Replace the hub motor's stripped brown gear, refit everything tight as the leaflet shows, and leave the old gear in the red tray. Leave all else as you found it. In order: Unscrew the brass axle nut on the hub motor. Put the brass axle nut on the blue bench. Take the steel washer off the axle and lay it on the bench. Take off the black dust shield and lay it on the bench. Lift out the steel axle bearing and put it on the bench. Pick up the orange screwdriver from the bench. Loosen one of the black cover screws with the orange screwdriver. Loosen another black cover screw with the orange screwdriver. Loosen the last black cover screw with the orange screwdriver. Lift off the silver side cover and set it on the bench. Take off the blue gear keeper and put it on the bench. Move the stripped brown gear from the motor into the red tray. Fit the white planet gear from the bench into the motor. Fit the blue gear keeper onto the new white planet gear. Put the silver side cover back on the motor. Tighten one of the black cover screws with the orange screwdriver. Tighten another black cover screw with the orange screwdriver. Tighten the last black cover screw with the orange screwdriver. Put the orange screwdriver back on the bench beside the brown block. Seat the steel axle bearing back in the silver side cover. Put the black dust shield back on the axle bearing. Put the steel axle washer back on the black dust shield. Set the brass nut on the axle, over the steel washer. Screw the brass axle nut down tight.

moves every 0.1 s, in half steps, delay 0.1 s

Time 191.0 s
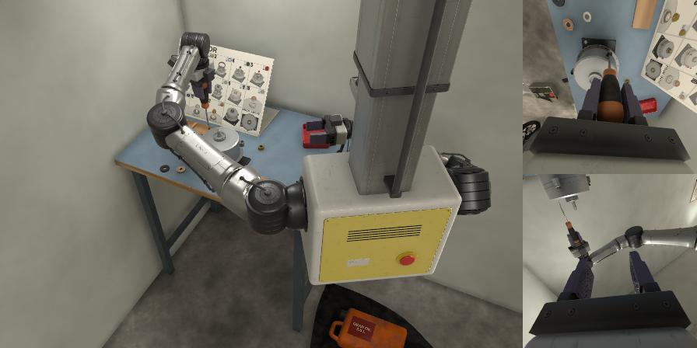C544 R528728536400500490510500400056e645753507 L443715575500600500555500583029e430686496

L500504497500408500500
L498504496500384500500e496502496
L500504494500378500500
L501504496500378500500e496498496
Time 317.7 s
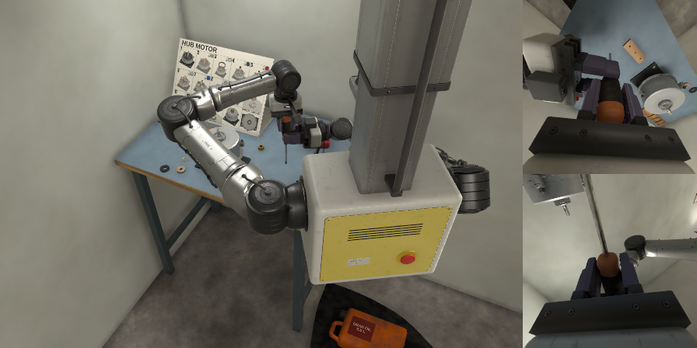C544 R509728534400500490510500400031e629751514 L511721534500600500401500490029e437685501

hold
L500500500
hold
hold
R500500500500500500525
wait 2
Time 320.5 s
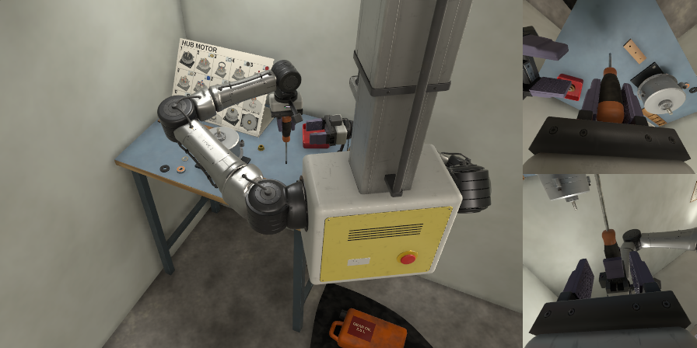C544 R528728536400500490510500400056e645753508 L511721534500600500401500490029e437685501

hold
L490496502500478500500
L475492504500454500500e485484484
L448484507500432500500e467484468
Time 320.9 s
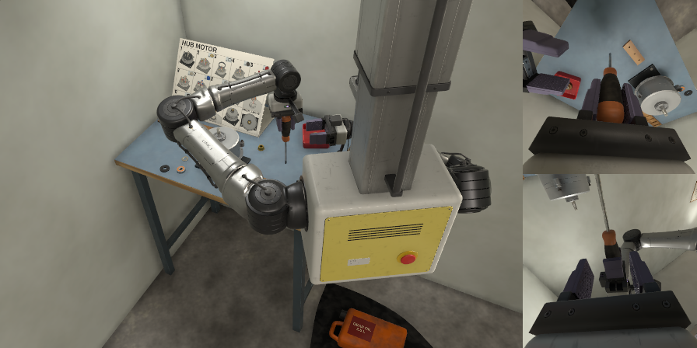C544 R529728536400500490510500400056e645753508 L509720534500600500403500474029e435683500

L424476506500422500500e455488454
L410472507500416500500e448492444
L403470509501416501500e452490443
L401470510501418501500e455492443
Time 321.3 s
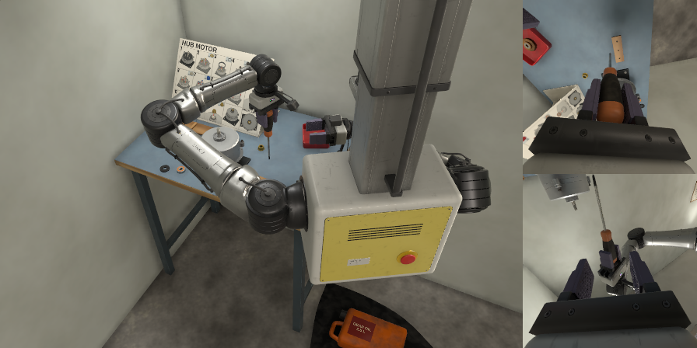C544 R528728536400500490510500400056e645753508 L491715536500600500434500425029e425681489

L399472510500420500500e459496444
L400474509500422500500e465498449
L399478510499422501500e468496449
L399478510499420501500
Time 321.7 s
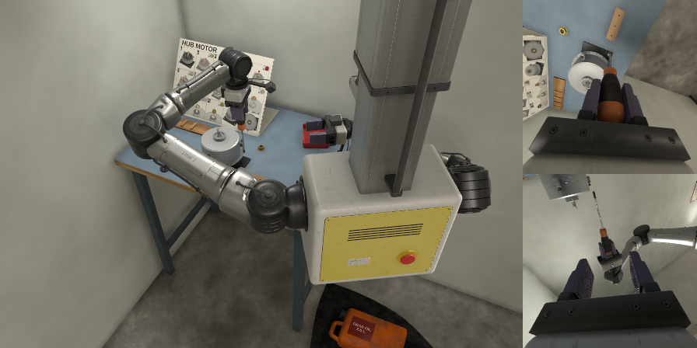C544 R528728536400500490510500400056e645753508 L470709538500600500486500401029e418680478

L400482509500418500500
L403488509501414501500
L411498508501412501500
L437510507500424500500
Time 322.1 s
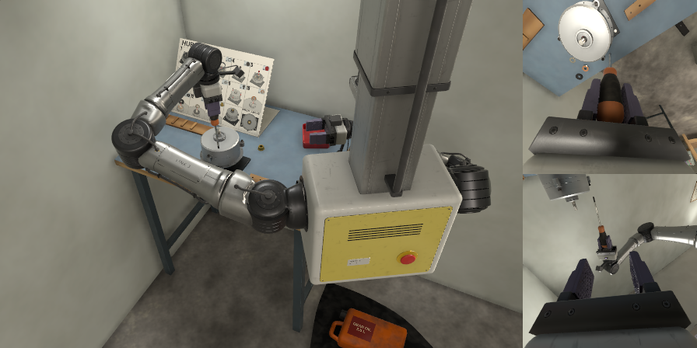C544 R528728536400500490510500400056e645753508 L450707540500600500547500412029e413682470

L463520505500442500500
L485522502500468500500
L497520500
L500514500
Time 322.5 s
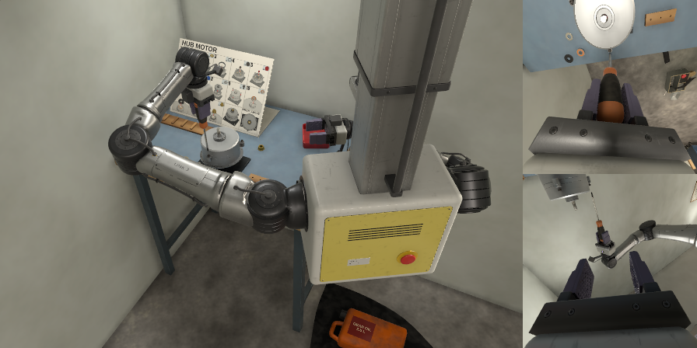C544 R528728536400500490510500400056e645753508 L445711541500600500569500428029e412684468

L500510500
L500504500500500500500
hold
hold
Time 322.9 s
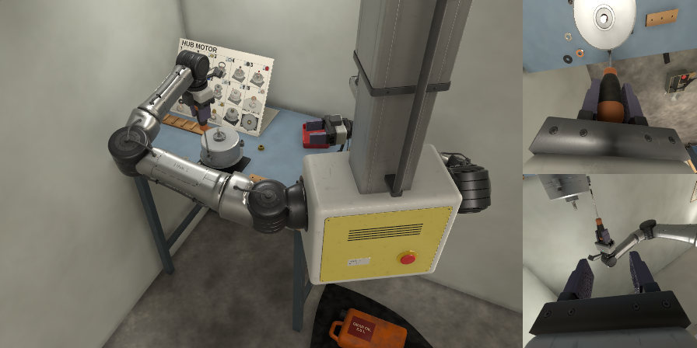C544 R528728536400500490510500400056e645753508 L445713541500600500569500428029e412684468

L500504500
L500510500
L500514500
L500512500
L500510500
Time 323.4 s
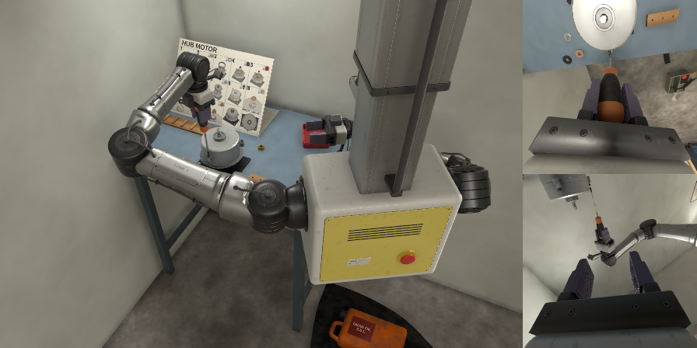C544 R528728536400500490510500400056e645753508 L445715541500600500569500427029e411685468

L500508500500508500500
L500508500500548500500e500498500
L499506501500592500500e501494501
L500506503500616500500
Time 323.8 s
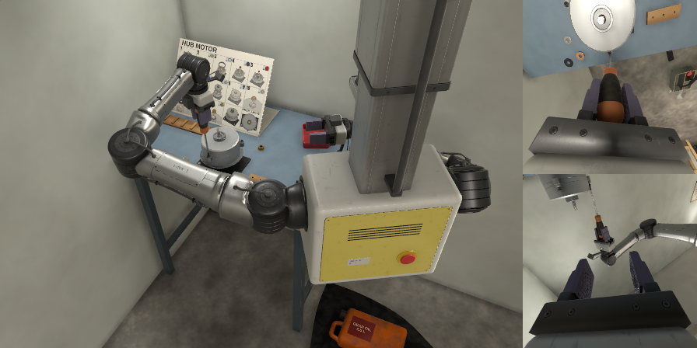C544 R528728536400500490510500400056e645753508 L445715541500600500551500414029e411685468

L501506501500622500500
L501506501501624501500
L501506501500624500500
L501506501500622500500e500500500
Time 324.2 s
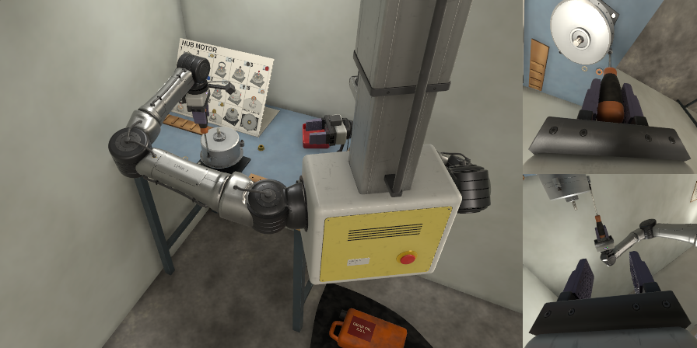C544 R528728536400500490510500400056e645753508 L445715541500600500457500410029e412686469

L501506501500622500500
L501506501500622500500
L501506501500622500500
L501504499500624500500e500500500
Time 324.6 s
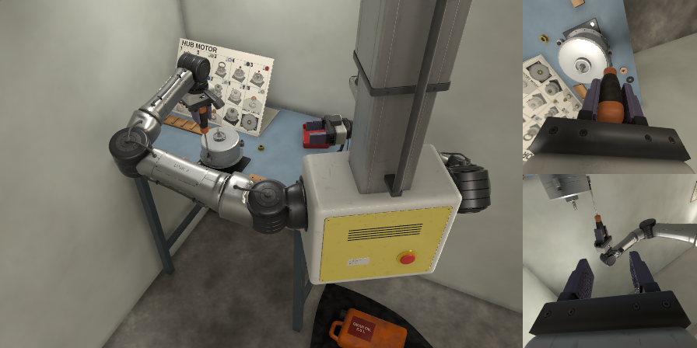C544 R528728536400500490510500400056e645753508 L445716542500600500406500465029e412686469

L501504499500622500500
L501504499500622500500
L501504499500622500500
L501504499500622500500
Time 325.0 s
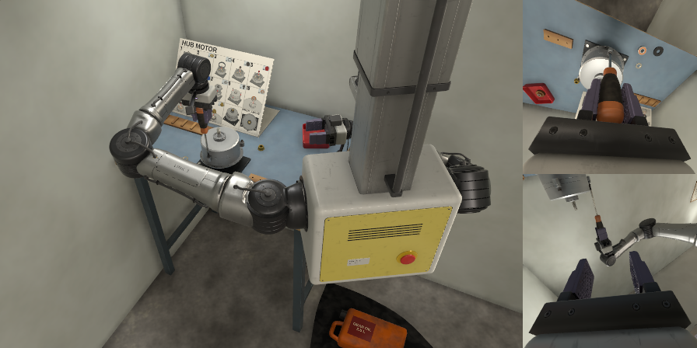C544 R528728536400500490510500400056e645753508 L445716542500600500414500550029e412687469

L501504499500622500500e500498500
L501504499500622500500
L500504497500622500500
L500504497500622500500
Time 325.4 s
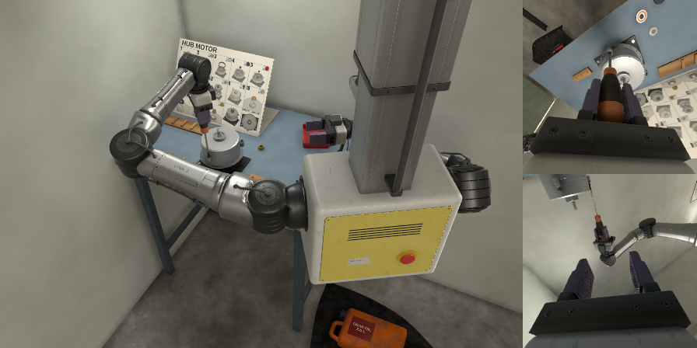C544 R528728536400500490510500400056e645753508 L446716541500600500483500599029e412687469

L500504497500622500500e498500496
L500504497500622500500
L499504499500622500500
L499504499500624500500
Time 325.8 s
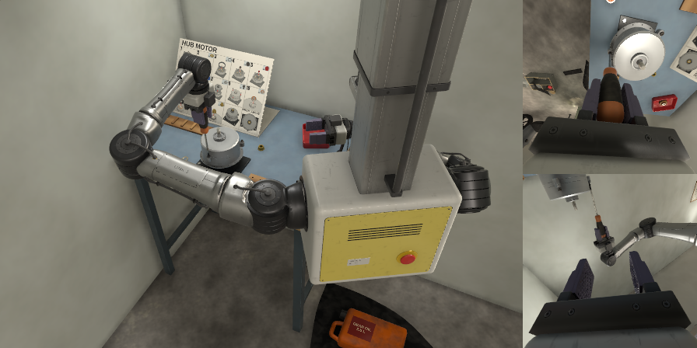C544 R528728536400500490510500400056e645753508 L445716541500600500573500568029e411688469

L499504499500622500500
L499504499500622500500e500498500
L499504499500614500500
L499504499500574500500
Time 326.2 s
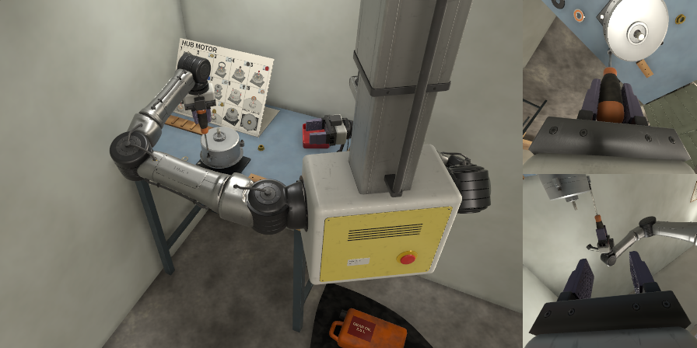C544 R528728536400500490510500400056e645753508 L445716541500600500600500498029e411688469

hold
hold
hold
L500498500500498500500
L500492500500488500500
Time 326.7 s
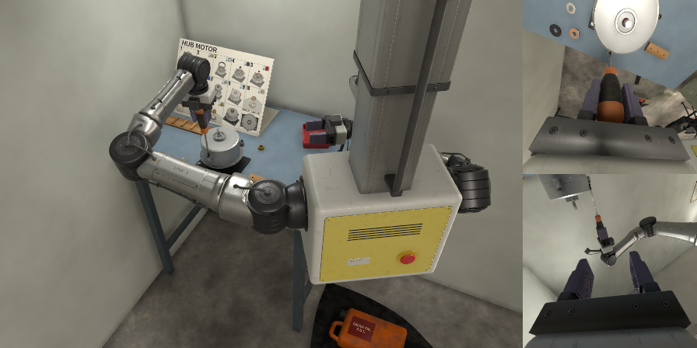C544 R528728536400500490510500400056e645753508 L445716541500600500597500476029e411689469

L503490500500446500500
L501494501500404500500
L501498501500382500500e501492501
L501500501500378500500
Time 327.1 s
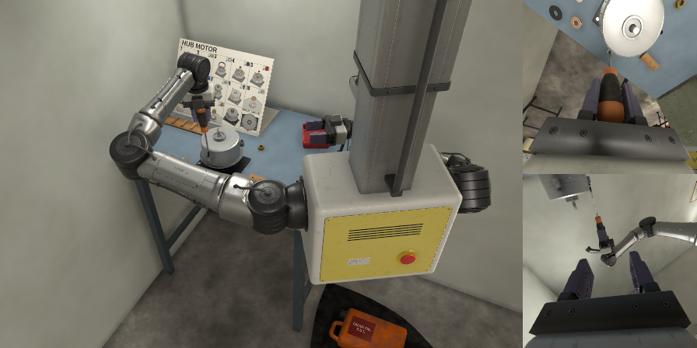C544 R528728536400500490510500400056e645753508 L445714541500600500597500523029e411688469

L501498501500376500500
L501500501500376500500
L501500501500376500500e501492501
L500500500500376500500
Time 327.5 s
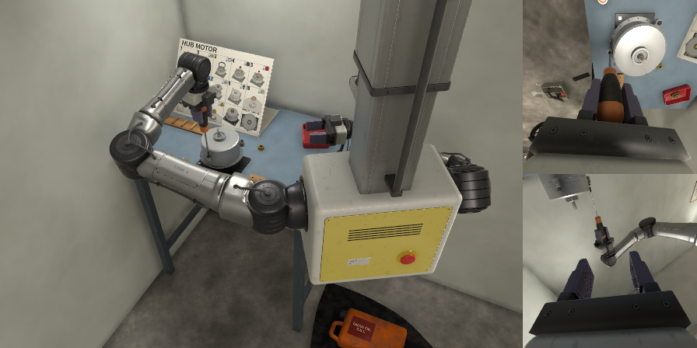C544 R528728536400500490510500400056e645753508 L446715541500600500543500590029e412687469

L499498501500376500500
L499498501500376500500
L500498503500376500500e501494501
L499500501500376500500
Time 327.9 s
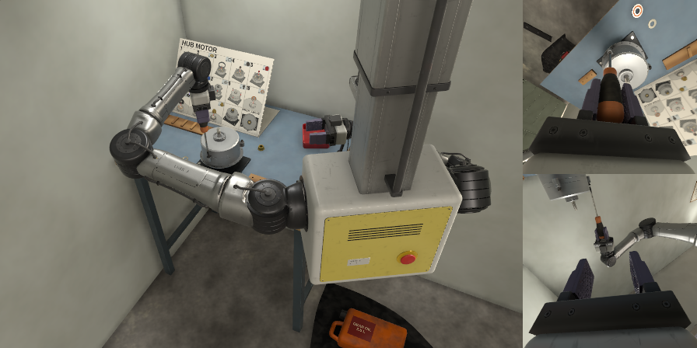C544 R528728536400500490510500400056e645753508 L446714541500600500456500590029e412687469

L499500501500378500500
L497500500500376500500
L499500501501376499500e498496496
L499500499501376499500
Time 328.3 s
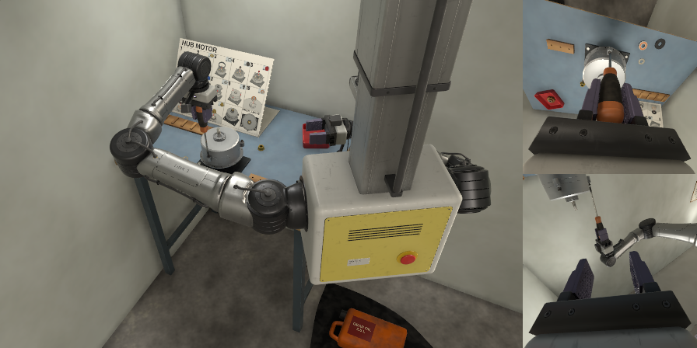C544 R528728536400500490510500400056e645753508 L445714542500600500401500511029e412686469

L499500499500376500500
L499500499499376499500e500494497
L500500500500376500500
L499498499500380500500
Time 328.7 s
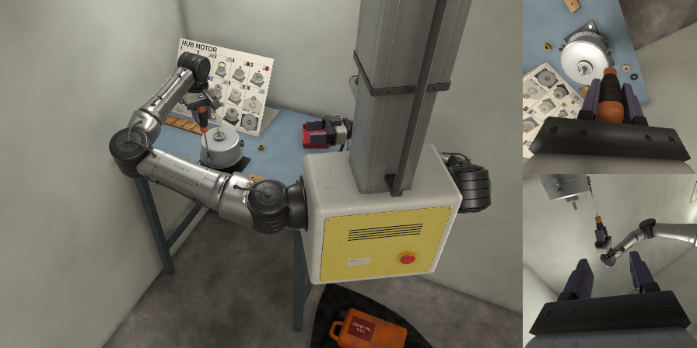C544 R528728536400500490510500400056e645753508 L445715541500600500422500437029e412685469

L499498499500398500500
L499500499500422500500
L500508500500456500500e498496496
L500514500500492500500
